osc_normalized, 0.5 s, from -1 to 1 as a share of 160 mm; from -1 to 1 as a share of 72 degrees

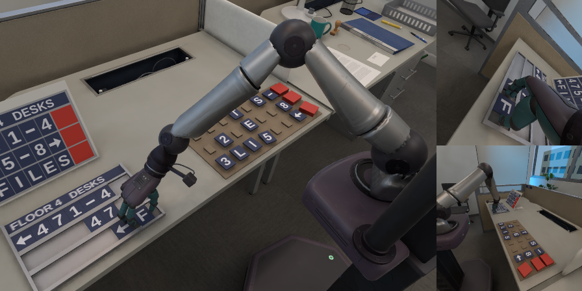R 327 539 21, -1 3 -100, -22 98 3, 48, tips 15 15 124, 24 77 125, 7 79 125, -10 43 56, -22 42 51. Base. Camera -141 657 794, 56 -41 -72, -49 -86 10

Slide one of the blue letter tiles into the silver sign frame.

[-0.071, 0.318, 0.011, 0.046, 0.007, 0.001, -0.01, 0.000, 0.000, 0.000, 0.000, 0.007, 0.000, 0.000, 0.000, 0.000, 0.002, -0.006, 0.022, -0.003, 0.001, 0.011, 0.000, 0.000, 0.000]
